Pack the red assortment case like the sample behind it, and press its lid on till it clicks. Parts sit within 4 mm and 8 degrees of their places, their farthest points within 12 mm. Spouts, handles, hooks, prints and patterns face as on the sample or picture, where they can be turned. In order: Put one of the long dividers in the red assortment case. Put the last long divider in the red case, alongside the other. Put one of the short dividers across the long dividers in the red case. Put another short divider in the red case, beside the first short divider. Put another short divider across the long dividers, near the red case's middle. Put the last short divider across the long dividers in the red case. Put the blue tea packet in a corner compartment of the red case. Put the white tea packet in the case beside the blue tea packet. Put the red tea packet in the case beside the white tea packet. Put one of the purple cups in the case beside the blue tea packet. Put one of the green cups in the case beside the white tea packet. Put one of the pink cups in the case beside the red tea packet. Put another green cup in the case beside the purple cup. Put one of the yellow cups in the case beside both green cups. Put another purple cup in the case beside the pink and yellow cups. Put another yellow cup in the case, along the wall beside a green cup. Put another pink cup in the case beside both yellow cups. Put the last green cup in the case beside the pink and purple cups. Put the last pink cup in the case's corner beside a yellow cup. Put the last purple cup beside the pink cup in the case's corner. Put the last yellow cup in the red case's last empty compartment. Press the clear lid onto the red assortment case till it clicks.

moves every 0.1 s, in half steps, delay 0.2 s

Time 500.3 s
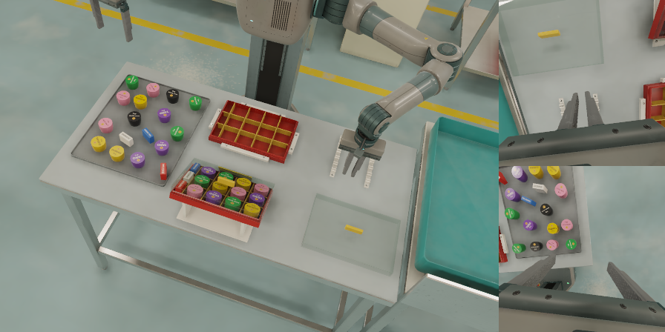C555 R401766578505599490417509556127e391701669 L607795460500600500405500531017e669721518

R474538495493524490500e485572506
R476542489493522490500e484580501
R481544483496522489500e483582489
R485544476496520489500e482588481
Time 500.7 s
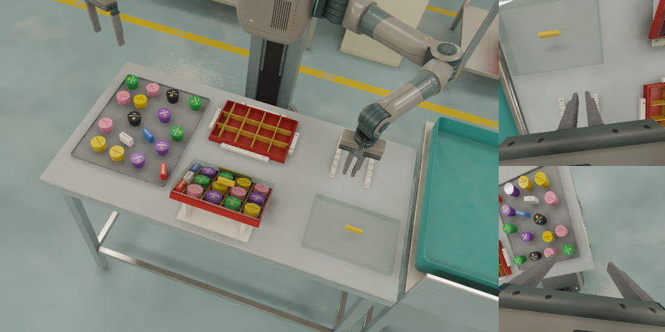C555 R395772577509598485427517566127e388713672 L607795460500600500405500531017e669721518

R492546468496520489500e480588470
R499546459496518489500
R505544451497516490500e482588451
R511542443499514492500e484584439
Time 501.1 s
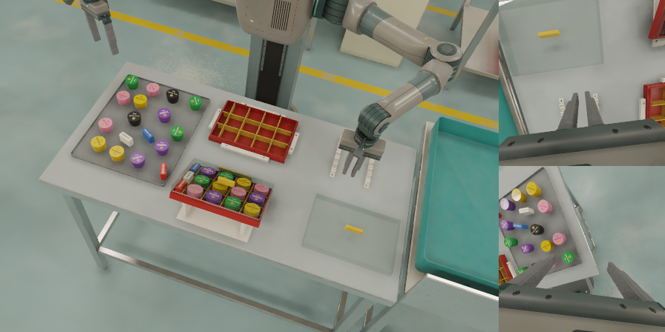C555 R392780573513597481437523574127e386726671 L607795460500600500405500531017e669721518

R517538435500512490500e485574431
R523536427502510491500e487566415
R531532420502510491500e491562407
R539528414503510492500e493550401
